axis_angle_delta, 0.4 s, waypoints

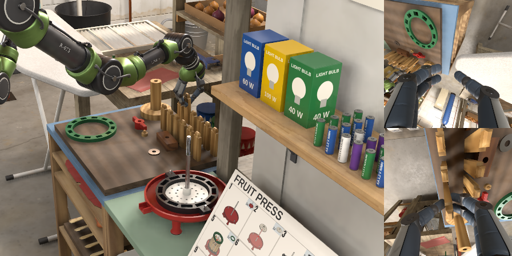R 701 102 940, -4 17 -98, -100 -6 3, 6, tips 0 -11 143, 12 11 146, -12 11 145. L 349 450 1034, 46 -26 -85, -4 95 -31, 24, tips 0 21 146, 12 -20 147, -12 -20 147. Base. Camera -115 -1528 1773, 41 79 -46, 90 -44 3

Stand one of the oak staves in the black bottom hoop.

right position: -2.9 -2.1 8.6; rotation: -0.05 0.16 -0.99 5.0; gripper: 0.0; thumb: 0.0 2.2 -1.1; index: 0.0 -1.9 -0.9; middle: 0.0 -1.9 -0.9
left gripper: 2.4; thumb: 0.0 0.0 0.0; index: 0.0 0.0 0.0; middle: 0.0 0.0 0.0
base: 0.0 0.0 0.0
